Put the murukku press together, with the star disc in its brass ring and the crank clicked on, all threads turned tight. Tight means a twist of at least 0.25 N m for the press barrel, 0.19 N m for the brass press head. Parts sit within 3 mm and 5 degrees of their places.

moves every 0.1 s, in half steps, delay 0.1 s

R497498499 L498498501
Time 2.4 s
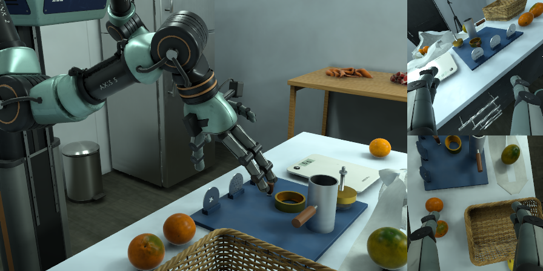C519 R513570416532593519572490431126t500425646i512574647m488574647e425545432 L520596556542544421411536473126t500575645i512426647m488426647e433529630

B501503504
B504512515
R499498503 B508524530
B512536544
B515546556
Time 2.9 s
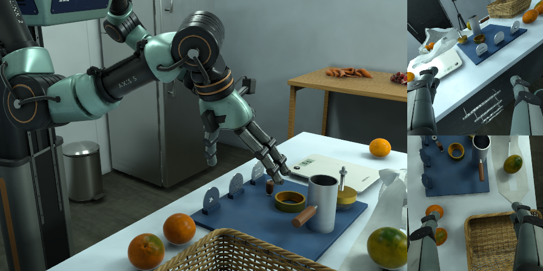C519 R522571426531593522576490435126t500425646i512574647m488574647e432544437 L521596566547545424413537468126t500575645i512426647m488426647e432529634

B517555566
B518561574
B518562576
B518561575
B518560574
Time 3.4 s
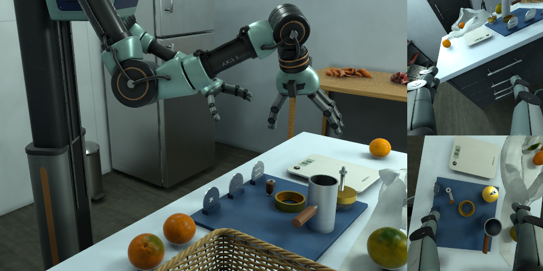C519 R560570486524593528589490456126t500425646i512574647m488574647e467545470 L525597622564544437423536447126t500575645i512426647m488426647e421529662

B516553566
B514545557
B511536545
B508524530
B504511514
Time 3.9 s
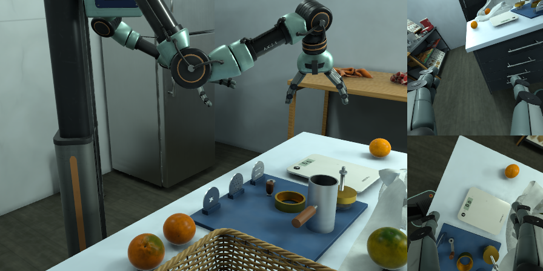C519 R578570541518593532596490475126t500425646i512574647m488574647e493545508 L516597666575544451435536432126t500575645i512426647m488426647e405529685

L497494488
hold
hold
hold
hold
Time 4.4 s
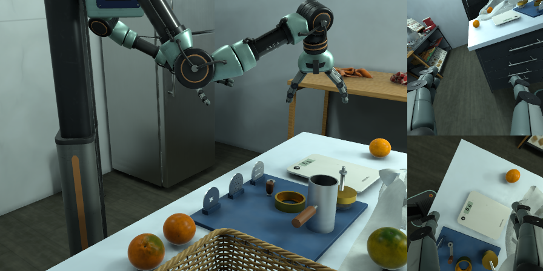C519 R579570542518593533597490477126t500425646i512574647m488574647e495545512 L515596666576544453436536432126t500575645i512426647m488426647e403529687

hold
hold
hold
hold
hold
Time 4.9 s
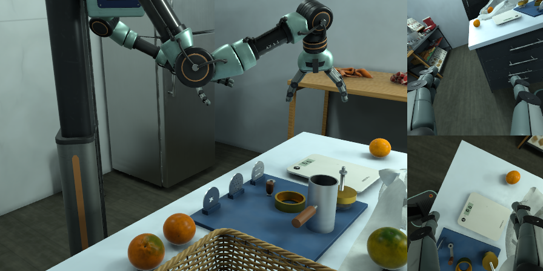C519 R579570543518593533597490477126t500425646i512574647m488574647e495545513 L515597668576544452436536432126t500575645i512426647m488426647e403529688

R491502493t500506500i500494500m500494500
R481504486498502501500t500512500i500488500m500488500
R467510472495504504500t500511500i500489500m500489500
R454514460492506507500t500509499i500490499m500490499
R446518453492508507500t500507500i500489500m500489500
